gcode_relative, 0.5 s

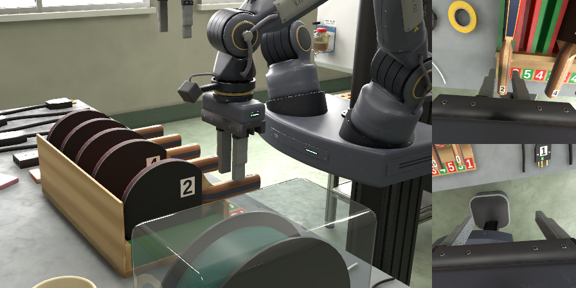R 395 -204 290, 0 0 -100, 0 -100 0, 110. L 532 262 124, 0 0 -100, 6 -100 0, 28. Camera 994 971 460, -49 -81 -33, -86 52 1

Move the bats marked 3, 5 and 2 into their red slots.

T1 G91 G1 X0.0 Y-0.1 Z0.0
T2 G91 G1 X0.3 Y-0.4 Z-32.1
